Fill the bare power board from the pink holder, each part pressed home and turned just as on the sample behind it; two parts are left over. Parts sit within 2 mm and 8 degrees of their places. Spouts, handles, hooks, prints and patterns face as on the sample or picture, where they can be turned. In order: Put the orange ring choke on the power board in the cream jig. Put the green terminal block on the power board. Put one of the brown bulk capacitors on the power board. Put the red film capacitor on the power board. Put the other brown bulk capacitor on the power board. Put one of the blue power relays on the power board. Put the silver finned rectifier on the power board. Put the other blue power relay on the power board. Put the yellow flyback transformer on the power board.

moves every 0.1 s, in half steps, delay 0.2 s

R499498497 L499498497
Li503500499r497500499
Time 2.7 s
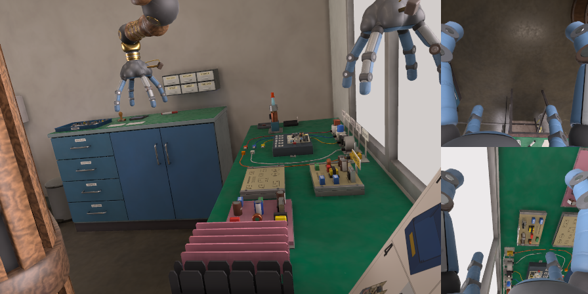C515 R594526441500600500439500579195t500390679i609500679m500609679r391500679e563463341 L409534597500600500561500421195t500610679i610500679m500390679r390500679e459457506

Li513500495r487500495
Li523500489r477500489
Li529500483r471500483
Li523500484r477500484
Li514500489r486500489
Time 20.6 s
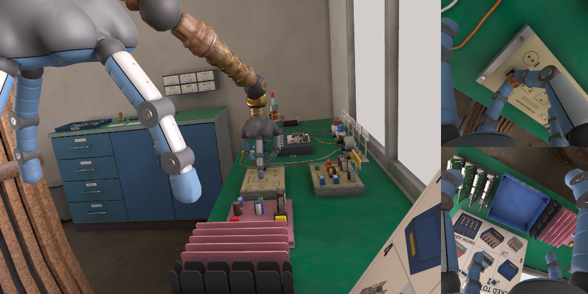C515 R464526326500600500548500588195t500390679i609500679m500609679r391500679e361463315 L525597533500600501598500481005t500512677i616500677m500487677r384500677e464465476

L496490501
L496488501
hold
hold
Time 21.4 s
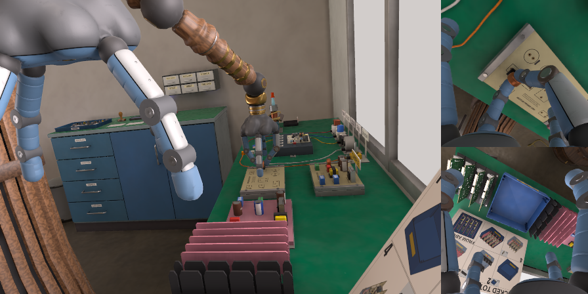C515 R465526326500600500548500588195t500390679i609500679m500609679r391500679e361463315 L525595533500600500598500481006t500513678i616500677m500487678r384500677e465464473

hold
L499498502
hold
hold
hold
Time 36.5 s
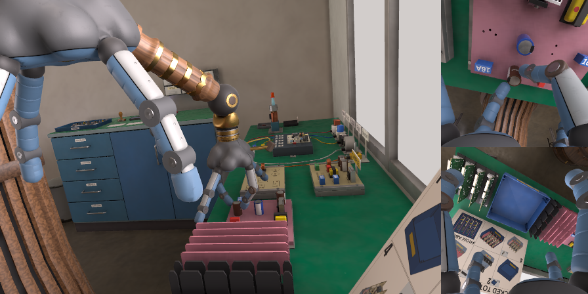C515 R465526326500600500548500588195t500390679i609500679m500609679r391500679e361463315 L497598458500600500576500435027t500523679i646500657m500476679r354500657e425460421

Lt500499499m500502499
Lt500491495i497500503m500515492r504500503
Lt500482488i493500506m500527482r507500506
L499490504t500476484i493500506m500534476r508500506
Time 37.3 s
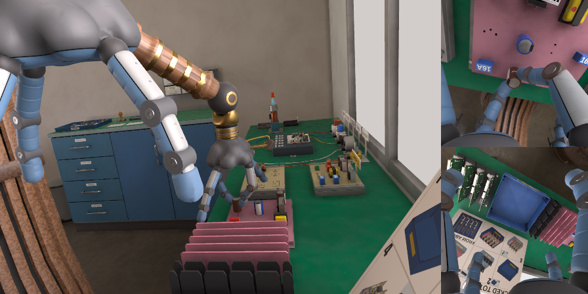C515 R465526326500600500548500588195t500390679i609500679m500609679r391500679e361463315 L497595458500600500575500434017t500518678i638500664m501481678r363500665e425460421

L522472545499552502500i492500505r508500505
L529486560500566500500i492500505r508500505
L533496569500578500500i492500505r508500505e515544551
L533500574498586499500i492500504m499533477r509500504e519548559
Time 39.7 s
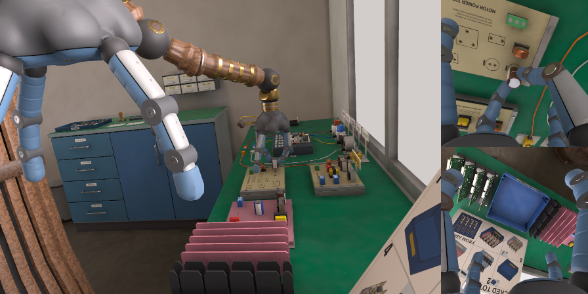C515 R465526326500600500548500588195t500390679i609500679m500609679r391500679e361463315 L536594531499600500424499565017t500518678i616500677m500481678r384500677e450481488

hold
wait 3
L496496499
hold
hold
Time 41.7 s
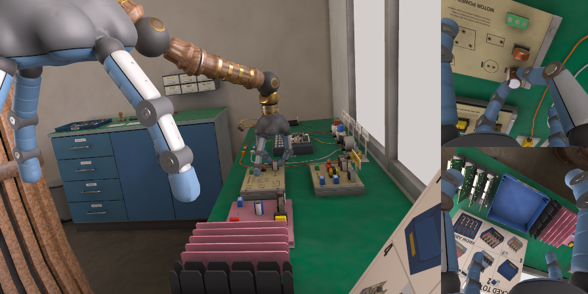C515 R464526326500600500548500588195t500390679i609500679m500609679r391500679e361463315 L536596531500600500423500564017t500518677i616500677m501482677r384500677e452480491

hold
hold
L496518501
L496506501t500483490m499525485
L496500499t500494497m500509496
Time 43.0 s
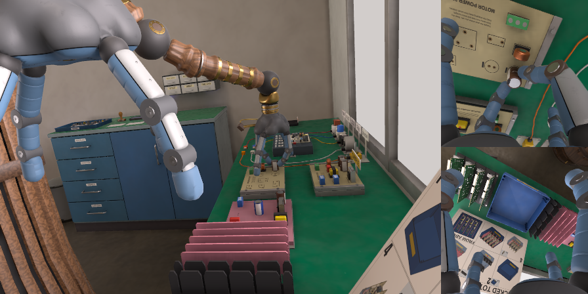C515 R465526326500600500548500588195t500390679i609500679m500609679r391500679e361463315 L536595531500600500424500565022t500521677i616500677m501479678r384500677e450481489

L483440467500478500500
L470430442497460501500t500501501i515500492m500498501r485500492e453522449
L460428422497446503500t500501502i530500480m499498502r470500481e429536465
L456436413495442503500t500499502m499501502e427536473
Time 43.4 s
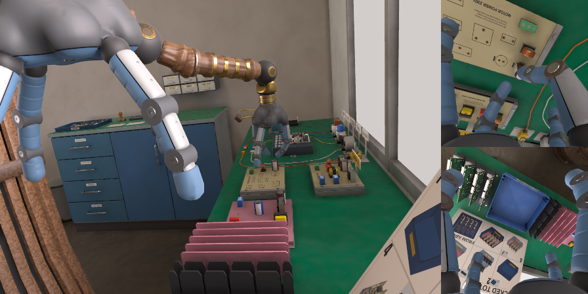C515 R465526326500600500548500588195t500390679i609500679m500609679r391500679e361463315 L533585526500600500416500554021t500521677i616500677m501480677r384500677e445484482

L456448413493442502500t500497501
L458460415493442502500t500497499i506500495m500504499r495500496
L458476415495442503500t500490494i497500503m500514492r501500501
L458486415495442503500t500497499i501500500m500504498r500500499
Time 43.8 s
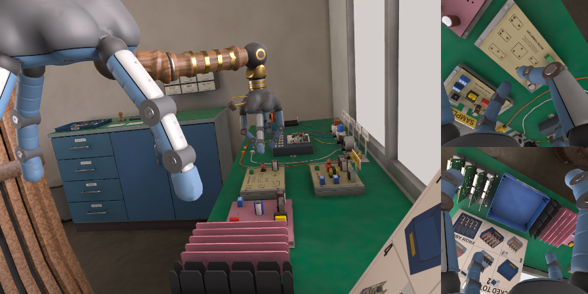C515 R465526326500600500548500588195t500390679i609500679m500609679r391500679e361463315 L524571507501600497401501513019t500520679i645500658m500480679r355500659e428492474

L459492418493444502500t500494497i495500504m500509495r502500502e456502454
L458498420493446502500t500492496i494500505m500512493r505500504e456498453
L458504420496446501500t500491494i491500507m500513492r507500506e454496454
L458512422496446501500t500495497i494500505m500507496r508500506e452494453
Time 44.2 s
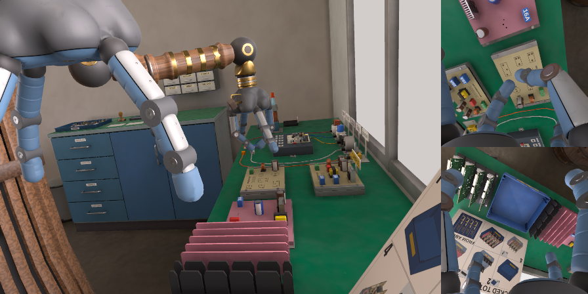C515 R465526326500600500548500588195t500390679i609500679m500609679r391500679e361463315 L516568489503600494405501469004t500513675i641500662m500489674r359500662e415494465

L458518422496446499500t500509506i507500495m500487508r495500496e454490448
L458530415496444499500t500509506i509500493r493500494e450482438
L454546406496436499500i507500494r492500493e451472430
L451560403497434497500t500503501i508500493r493500494e452464426
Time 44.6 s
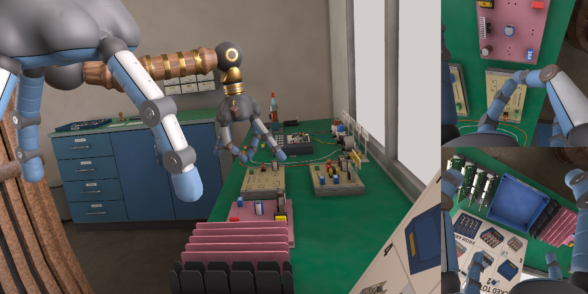C515 R465526326500600500548500588195t500390679i609500679m500609679r391500679e361463315 L507571471507600493427501432004t500513676i636500666m500490675r363500665e402494455

L452568407499438497500e461462431
L460568422499446497500e473476458
L473564447499462497500e488492486
L484554472501478498500e503500499
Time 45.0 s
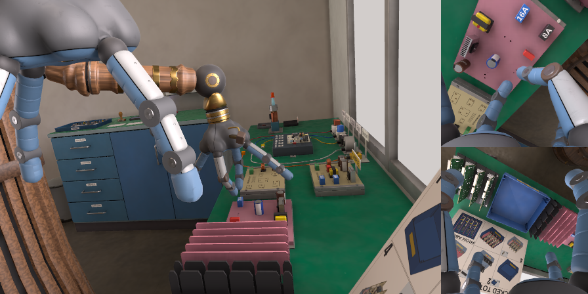C515 R465526326500600500548500588195t500390679i609500679m500609679r391500679e361462315 L497586449512599496467500405017t500519679i645500658m500482679r354500657e390487439

L492538491
L498522499
L499508502498500499500
hold
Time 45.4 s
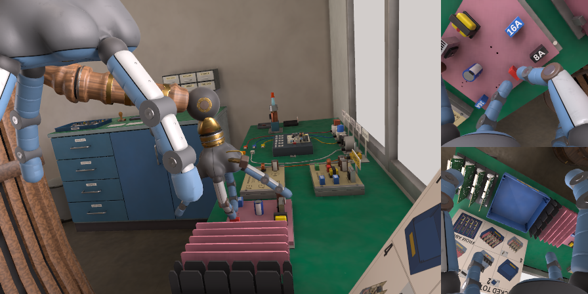C515 R465526326500600500548500588195t500390679i609500679m500609679r391500679e361463315 L494596443514599498482501402017t500519679i646500658m500482679r354500657e388486437

L497498501
hold
hold
hold
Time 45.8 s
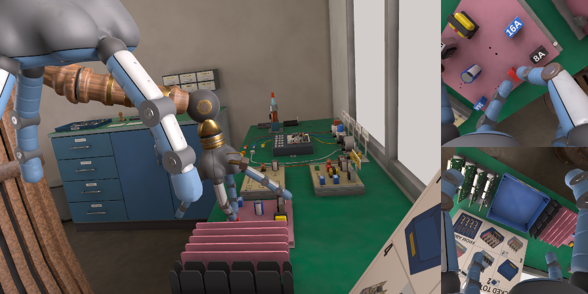C515 R465526326500600500548500588195t500390679i609500679m500609679r391500679e361463315 L494597443514599497482500402017t500519679i646500658m500482679r354500657e388486438

L503500505
L502500507
hold
hold
L498506499
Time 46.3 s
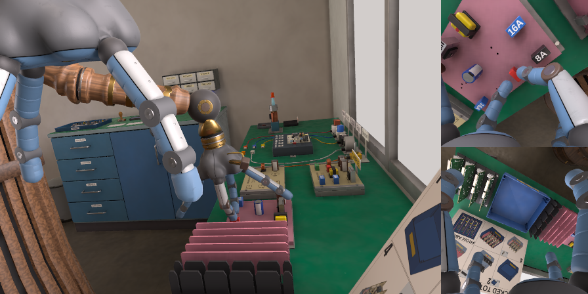C515 R465526326500600500548500588195t500390679i609500679m500609679r391500679e361463315 L495597444514599497482500402017t500519679i646500658m500482679r354500657e389486438

L498514499
L497516501
L499516502t500497500m500503500
L499512502t500495500m500505500
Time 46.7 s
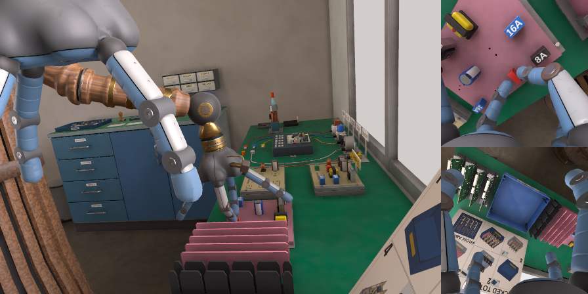C515 R465526326500600500548500588195t500390679i609500679m500609679r391500679e361463315 L494599444514599497482500402017t500519679i646500658m500482679r354500657e389487439

Lt500495500m500506500
L499500504t500495500m500506500
Lt500499500m500502499
Lt500491494i497500503m500514491r502500502
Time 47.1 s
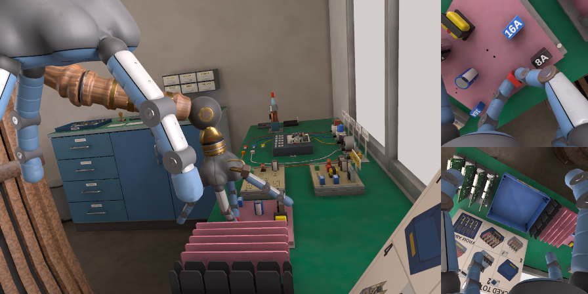C515 R465526326500600500548500588195t500390679i609500679m500609679r391500679e361463315 L494601443514599497482500402009t500515679i646500658m500485680r354500657e390487439

L499498502t500482488i493500506m500527481r506500505
L499486504t500476483m500535474r510500508
L499470508500502500500i492500506m500533475
L505456523500512500500i492500506m500533475r508500506
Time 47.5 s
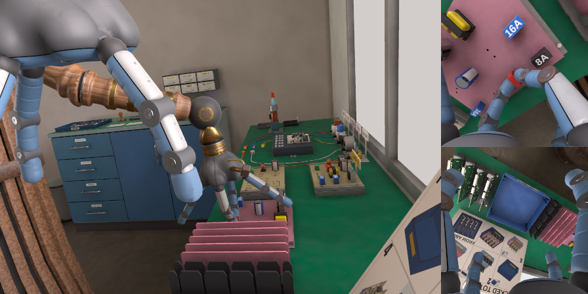C515 R465526326500600500548500588195t500390679i609500679m500609679r391500679e361463315 L495601444514599497482500402006t500513678i642500661m500487678r357500661e390487440

L513446544500524500500i492500506r508500506
L525452575500540500500i492500505r508500505
L533464601499554502500i492500505r508500505
L538482613499562502500i492500505r508500505
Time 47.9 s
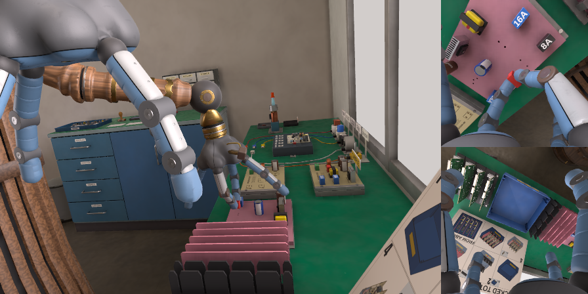C515 R465526326500600500548500588195t500390679i609500679m500609679r391500679e361463315 L497591450514599496469500405005t500512678i633500668m500488678r367500668e388488441

L538496613498562499500i492500505r508500505
L531502600498554499500i493500504r507500504
L523500585498546499500
L519500578500542500500e551502537
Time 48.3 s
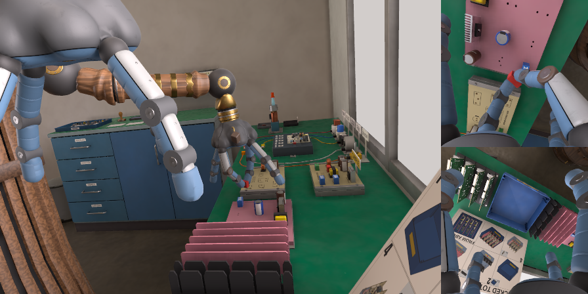C515 R465526326500600500548500588195t500390679i609500679m500609679r391500679e361463315 L505587474510599491430500429005t500512678i623500674m500488678r377500674e396497460

L521500574500540500500i498500501e557494520
L524498569498538499500e557494520
L523498568501538498500e553492523
L523500568501538498500e554488521
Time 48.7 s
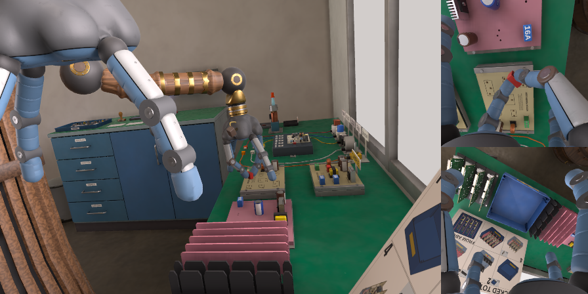C515 R465526326500600500548500588195t500390679i609500679m500609679r391500679e361463315 L510588490505599488410499455005t500512678i620500676m500488678r380500676e406498470

L520506569501538498500e561484519
L520510569501536498500e570478512
L523512568501538498500e580470505
L524522570500540500500e593460511
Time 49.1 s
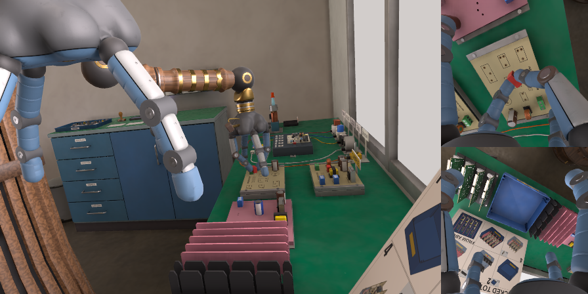C515 R465526326500600500548500588195t500390679i609500679m500609679r391500679e361463315 L515589505502599486401500484005t500512678i619500676m500488678r380500676e418496475

L523530572502540501500e595456526
L519526552503530499500
L509518526503516499500
L499510508503506499500
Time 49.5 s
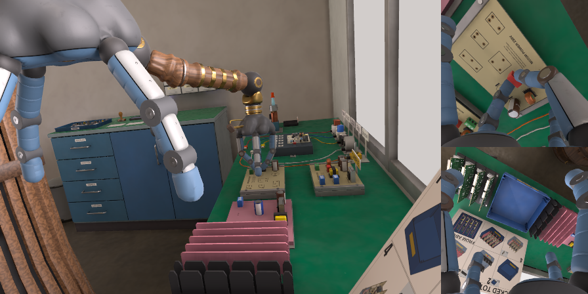C515 R465526326500600500548500588195t500390679i609500679m500609679r391500679e361463315 L521594521497599485401500514005t500512678i619500676m500488678r380500676e437488479

hold
hold
hold
L498498499
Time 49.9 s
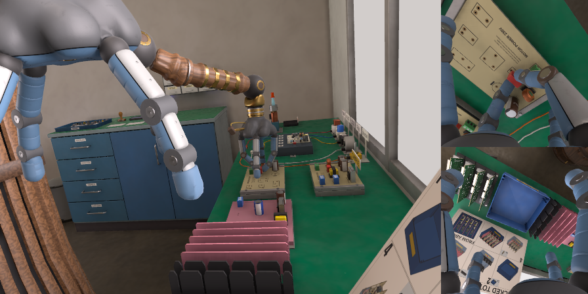C515 R465526326500600500548500588195t500390679i609500679m500609679r391500679e361463315 L521597523497599486402500519005t500512678i619500676m500488678r380500676e440487483

hold
L496498499
L497498497
hold
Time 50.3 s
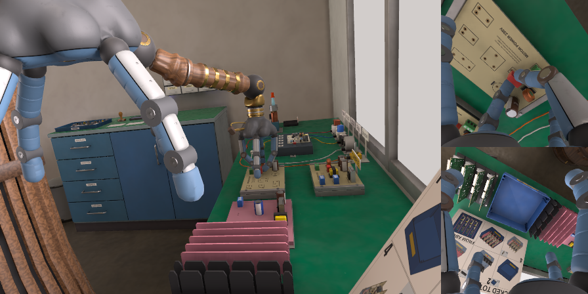C515 R465526326500600500548500588195t500390679i609500679m500609679r391500679e361463315 L522597523497599487402500518005t500512678i619500676m500488678r380500676e440487483

hold
hold
L498500499
L496502499
L496504499
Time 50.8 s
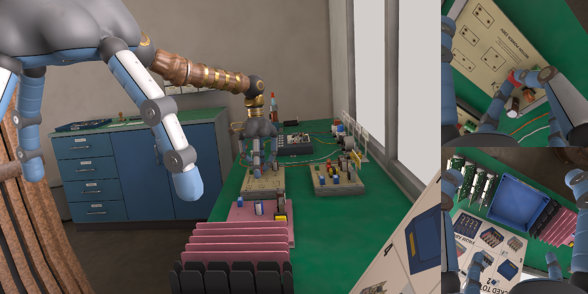C515 R465526326500600500548500588195t500390679i609500679m500609679r391500679e361463315 L521597522497599487402500518005t500512678i619500676m500488678r380500676e440487482

L497508501
L497510501
L497516501
L497524501
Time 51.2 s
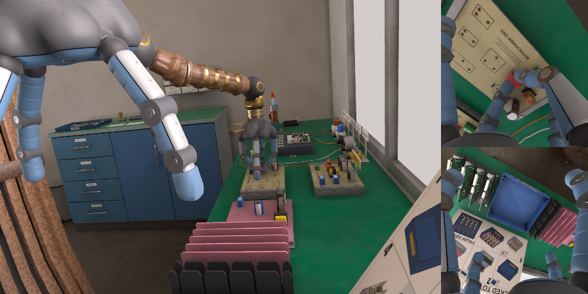C515 R465526326500600500548500588195t500390679i609500679m500609679r391500679e361463315 L521598522497599486402500518005t500512678i619500676m500488678r380500676e440487483

L497530501
L496534501
L496538501
hold
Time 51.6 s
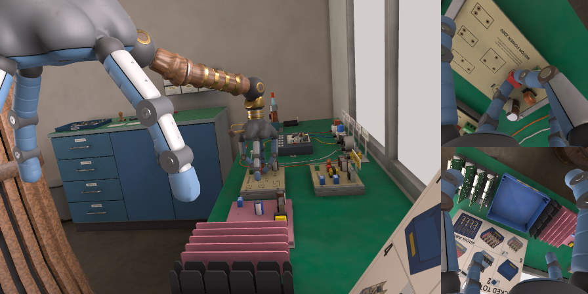C515 R464526326500600500548500588195t500390679i609500679m500609679r391500679e361462315 L522598522498599487402500518004t500511677i619500676m500487677r380500676e441487484

L496528501
hold
hold
L496516499
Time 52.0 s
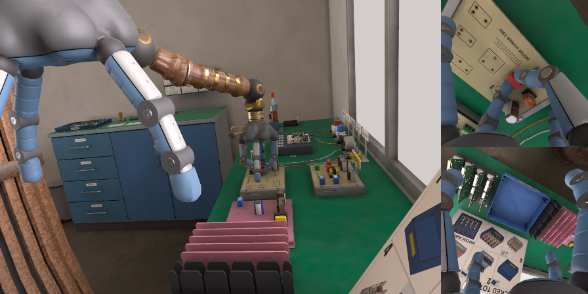C515 R464526326500600500548500588195t500390679i609500679m500609679r391500679e361462315 L522600522498599487402500518004t500512677i619500676m500488677r380500676e442487485

L496506499t500483490i499500500m500525484r501500500
L496500499t500494497m500509495
L496498499t500500499i501500500m501500500r499500500
L496498499t500501499i501500500m500499499r499500500
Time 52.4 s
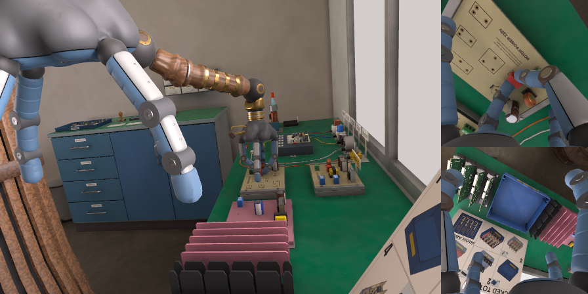C515 R465526326500600500548500588195t500390679i609500679m500609679r391500679e361463315 L522599522497599487402500518005t500513677i619500676m500488677r380500676e441487484

hold
Lm500500499
L496496499
L497482497
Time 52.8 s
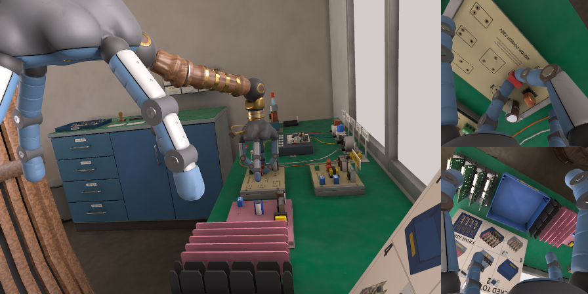C515 R465526326500600500548500588195t500390679i609500679m500609679r391500679e361463315 L522599522497599487402500518009t500515677i620500676m499486677r380500676e440487484

L499466491500496500500m501502499
L502450461503482499500e470512469
L508440423506470500500i509500495m501499500r492500495e456514453
L512446397508460501500t500502501i515500491m500497501r486500491e466502437
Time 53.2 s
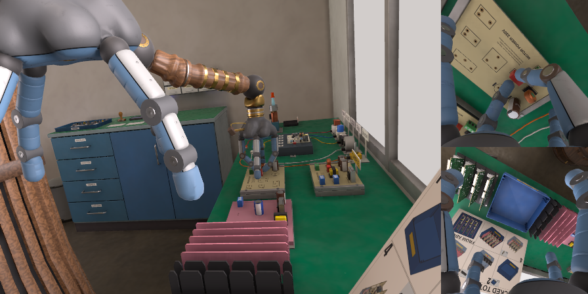C515 R465526326500600500548500588195t500390679i609500679m500609679r391500679e361463315 L522596521498599486401500517009t500515677i619500676m500486677r380500676e439488482

L512462382508454501500t500505502i519500487m500494502r481500487e476490430
L515488375508452502500t500510502i517500488m500490502r484500489e490482432
L517510375508450502500i512500491r488500490e505476439
L516526377508450502500i508500494r493500494e517470447
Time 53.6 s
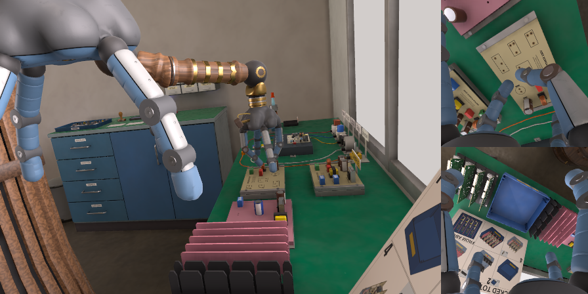C515 R465526326500600500548500588195t500390679i609500679m500609679r391500679e361462315 L524585500501600492401500488012t500516678i632500669m500484677r368500668e429490468

L516532383508454502500t500502500r497500497e528464457
L511528413504466501500i502500498r495500496e532472472
L506520449502480501500m500499500
L500510481500490500500
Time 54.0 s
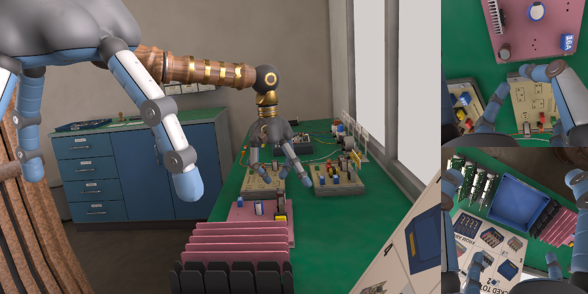C515 R465526326500600500548500588195t500390679i609500679m500609679r391500679e361463315 L528590473501600499412500452029t500524679i644500659m500476679r359500662e431484456

hold
L497498501
hold
L497500501
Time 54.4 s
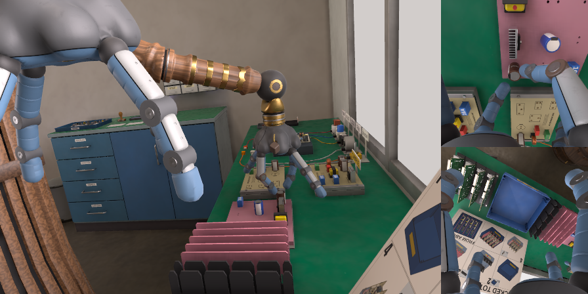C515 R465526326500600500548500588195t500390679i609500679m500609679r391500679e361463315 L529593466500600500418500443030t500525679i646500658m500475679r354500658e433482454

L499508502
L499516504
L499520504
L497520503500500500500t500498500m500502500
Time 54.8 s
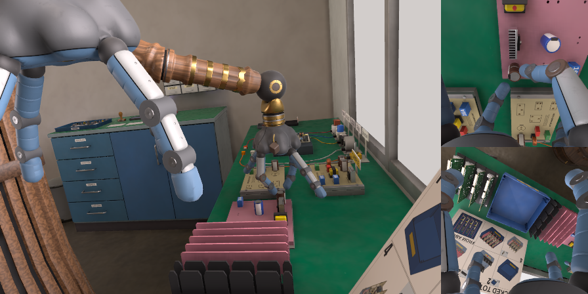C515 R465526326500600500548500588195t500390679i609500679m500609679r391500679e361463315 L529594466500600500418500443030t500525679i646500658m500475679r354500657e433482455

L497514503t500495500m500505500
L497506501
L497502501t500495500m500505500
Lt500499500m500503500
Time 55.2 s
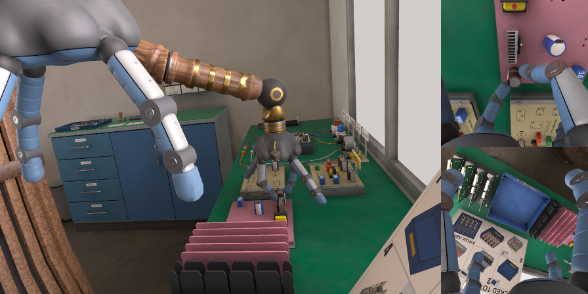C515 R465526326500600500548500588195t500390679i609500679m500609679r391500679e361463315 L529598466500600500418500443027t500523679i646500658m500477679r354500657e435482457

Lt500492495i498500502m500512493r502500502
L497498501t500483490i493500506m500525484r505500505
L499490502t500476484m500535475r507500506
L499476504t500477485i492500506m500533477r508500507
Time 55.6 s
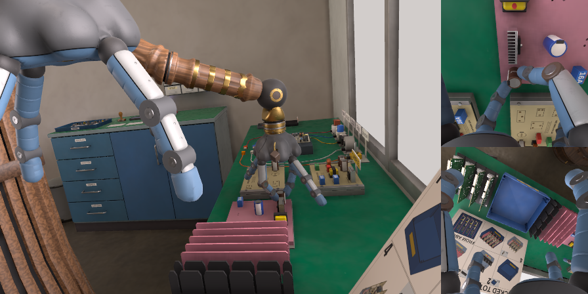C515 R465526326500600500548500588195t500390679i609500679m500609679r391500679e361463315 L529598466500600500418500443019t500520678i645500658m500480679r354500658e435482457

L498464512500510500500i492500506r508500506
L498456527500522500500i492500506r508500506
L503460558500544500500i492500505r508500506e495520536
L504470585499568502500i492500505r508500505e500532571
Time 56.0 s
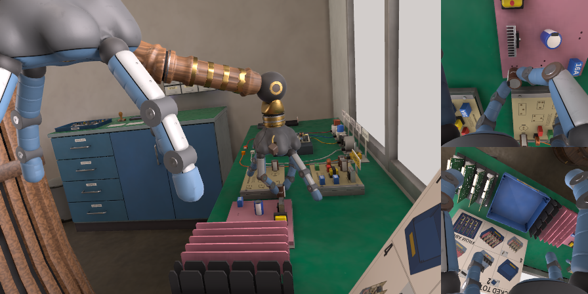C515 R465526326500600500548500588195t500390679i609500679m500609679r391500679e361463315 L529593468500600500414500448017t500518678i635500666m500481678r364500666e433482456

L504486600499580502500i492500505r506500504
L506498600498582499500i492500505r503500502
L507504597500580500500i492500504r504500502
L505506596500580500500i495500502r503500501
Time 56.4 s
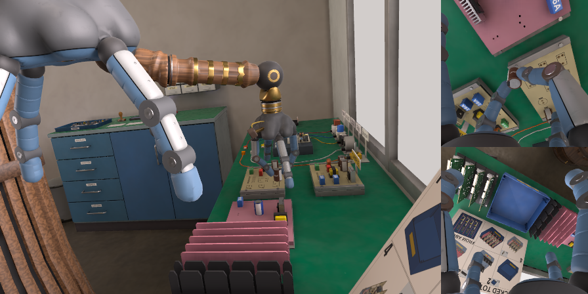C515 R465526326500600500548500588195t500390679i609500679m500609679r391500679e361463315 L531587486500600500400500498017t500518678i626500672m500481678r372500672e431488467

L505510596500580500500
L505516596501580498500i496500502r503500502
L505520590501576498500r506500503
L502518566500554500500
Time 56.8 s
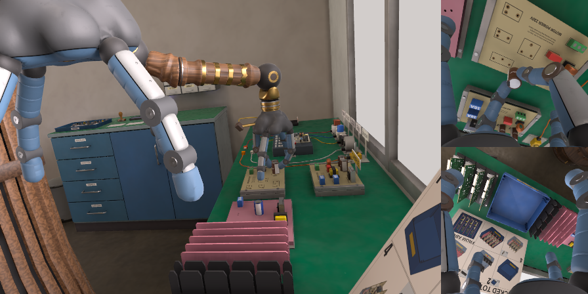C515 R465526326500600500548500588195t500390679i609500679m500609679r391500679e361463315 L533590508499600500418500557017t500518678i619500675m500481678r376500673e435490480

L501510536501530498500r502500501
L500502513501512498500r502500501
hold
hold
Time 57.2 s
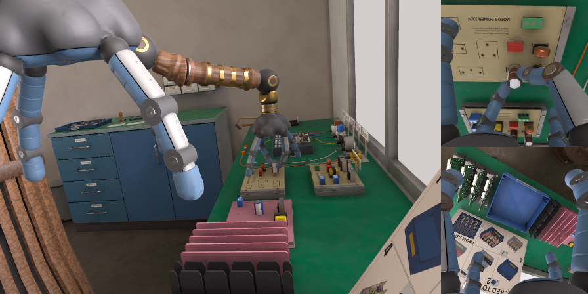C515 R465526327500600500548500588195t500390679i609500679m500609679r391500679e361463315 L534594520500600500443500582017t500518678i616500677m500481678r381500676e440489489

L496498499
hold
hold
L497500501
L496502501
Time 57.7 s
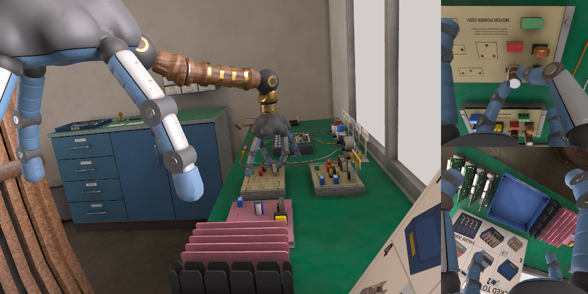C515 R465526326500600500548500588195t500390679i609500679m500609679r391500679e361463315 L534594520500600500443500582017t500518678i616500677m500481678r382500677e440489489

L496502499
L498506499
L497510501
L497512501e515490499
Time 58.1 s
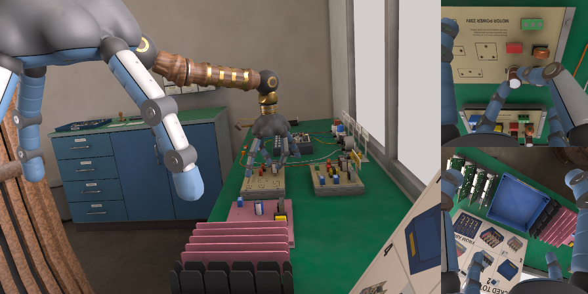C515 R465526326500600500548500588195t500390679i609500679m500609679r391500679e361463315 L533594520500600500443500582017t500518678i616500677m500481678r382500677e440489489

L496516499e517488499
L496522499
L496528501
L496532501
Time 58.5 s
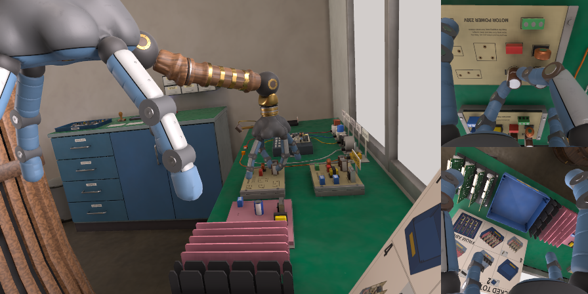C515 R465526326500600500548500588195t500390679i609500679m500609679r391500679e361463315 L534596520500600500443500582017t500518677i616500677m501481677r382500677e441487489

L494532500
L496532501
hold
L496530501
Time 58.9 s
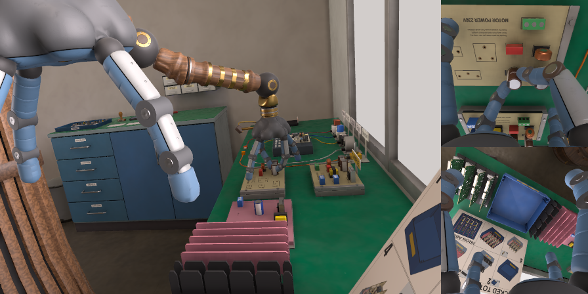C515 R464526326500600500548500588195t500390679i609500679m500609679r391500679e361462315 L534596520500600500443500582017t500518677i616500677m501482677r382500677e443487490

hold
L496522501
L496510501t500479488m498531481r501500500
L496504501t500490495m499516492
